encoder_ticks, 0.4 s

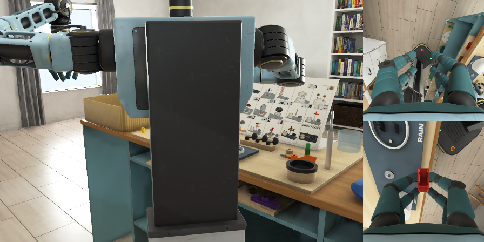R joints 66 42 -81 116 -110 90 118, 399 -115 962, 1 2 -100, -69 72 1, 15, tips 18 -15 131, 19 16 130, -19 15 130, -19 -16 130. L joints 99 83 -73 118 -76 111 -5, 369 355 1189, 0 0 -100, 73 -68 1, 27, tips 19 22 131, 19 -21 131, -19 -22 131, -19 22 131. Torso joints 787. Base. Camera -775 112 1292, 96 -12 -23, -13 -99 -2
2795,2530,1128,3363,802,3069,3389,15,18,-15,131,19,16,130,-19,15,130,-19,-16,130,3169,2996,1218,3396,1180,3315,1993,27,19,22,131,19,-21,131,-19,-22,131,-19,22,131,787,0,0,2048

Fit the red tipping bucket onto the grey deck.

2726,2777,1137,3459,788,2983,3354,0,18,-7,128,19,3,125,-19,2,125,-19,-2,125,3169,2995,1218,3395,1178,3316,1993,28,19,22,131,19,-22,131,-19,-22,131,-19,22,131,787,0,0,2048
